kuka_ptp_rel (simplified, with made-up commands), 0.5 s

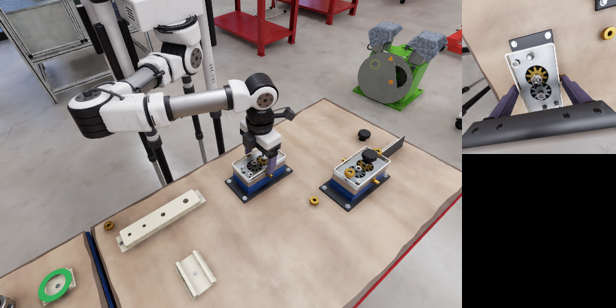R joints 62 95 -86 130 -83 90 -23, 606 16 78, -1 -1 -100, 100 1 -1, 86. Torso joints 634. Base. Camera 988 -297 615, -60 35 -72, 57 82 -7

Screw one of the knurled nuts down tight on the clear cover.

PTP_REL {A1 0.23, A2 1.83, A3 3.74, A4 -0.62, A5 3.78, A6 1.77, A7 -0.91}
GRIP(86.7)
